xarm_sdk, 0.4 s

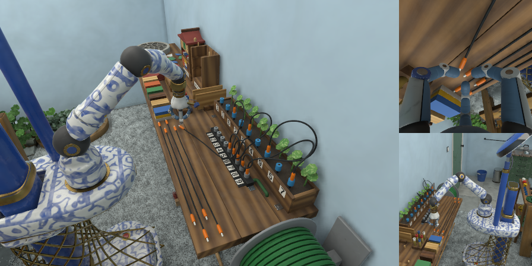R 494 270 61, -1 4 -100, -95 -31 -1, 24, tips 0 -20 133, 17 10 133, -17 10 133. Base. Camera 278 -726 750, 24 76 -61, 95 -32 -3
arm.set_servo_cartesian([494.3, 269.9, 61.1, -179.5, 2.5, -72.0])
arm.set_gripper_position(145)
arm.move_thumb(0.0, -20.4, 132.7)
arm.move_index(17.3, 10.3, 132.6)
arm.move_middle(-17.2, 9.8, 132.7)
base.move(0.0, 0.0, 0.0)

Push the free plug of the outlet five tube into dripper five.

arm.set_servo_cartesian([495.1, 269.5, 47.2, -179.7, 3.2, -72.4])
arm.set_gripper_position(144)
arm.move_thumb(0.0, -20.3, 133.1)
arm.move_index(17.9, 10.6, 132.7)
arm.move_middle(-17.7, 9.8, 132.7)
base.move(0.1, -0.2, 0.0)
